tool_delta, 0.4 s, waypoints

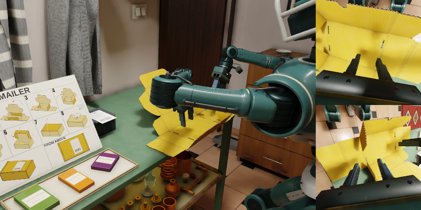R 280 482 1302, -30 87 -39, -54 -49 -68, 50. L 134 532 1120, 15 97 20, -63 25 -74, 44. Base. Camera 1359, 1 38 92, 100 -2 0

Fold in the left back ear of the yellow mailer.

R496560535541500500528 L490591474551500498464 B500500500
